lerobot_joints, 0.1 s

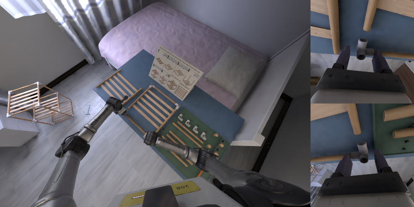R joints 4 10 -60 98 7 -88 112, 257 18 44, 5 4 -100, -79 -61 -6, 60. L joints 36 26 -60 67 50 -74 -18, 509 215 44, -6 -4 -100, -78 -62 7, 60. Torso joints 531. Base. Camera 215 -10 874, 36 -6 -93, -17 -98 0
{"right_j1.pos": 3.9, "right_j2.pos": 9.5, "right_j3.pos": -59.6, "right_j4.pos": 98.1, "right_j5.pos": 7.0, "right_j6.pos": -88.4, "right_j7.pos": 112.0, "right_grip.pos": 63, "left_j1.pos": 35.9, "left_j2.pos": 26.2, "left_j3.pos": -60.3, "left_j4.pos": 66.6, "left_j5.pos": 50.3, "left_j6.pos": -73.7, "left_j7.pos": -18.4, "left_grip.pos": 63, "t1.pos": 531.2, "forward.pos": 0.0, "left.pos": 0.0, "turn_left.pos": 0.0}

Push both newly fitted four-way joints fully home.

{"right_j1.pos": 2.2, "right_j2.pos": 11.5, "right_j3.pos": -60.1, "right_j4.pos": 99.9, "right_j5.pos": 3.7, "right_j6.pos": -81.6, "right_j7.pos": 112.9, "right_grip.pos": 65, "left_j1.pos": 36.7, "left_j2.pos": 24.8, "left_j3.pos": -58.5, "left_j4.pos": 61.8, "left_j5.pos": 56.8, "left_j6.pos": -75.7, "left_j7.pos": -24.1, "left_grip.pos": 65, "t1.pos": 531.2, "forward.pos": 0.1, "left.pos": -0.1, "turn_left.pos": 0.0}
